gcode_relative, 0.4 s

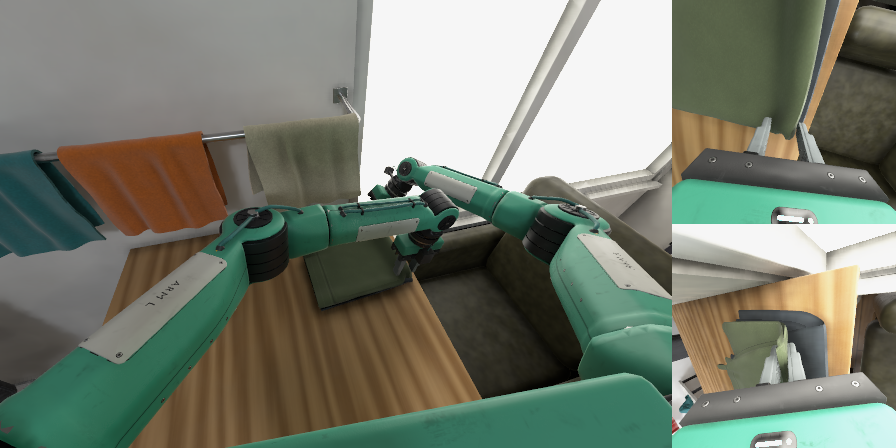R 720 -205 842, 1 57 -82, 16 -81 -56, 11. L 504 -256 859, -2 14 -99, 17 -98 -14, 38. Base. Head -9 46. Camera 136 -15 1445, 69 -10 -72, -15 -99 0

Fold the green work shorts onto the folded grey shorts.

T1 G91 G1 X0.2 Y-2.9 Z-2.3 A5.3 B1.1 C0.9 S5.6
T2 G91 G1 X-3.3 Y-5.1 Z37.9
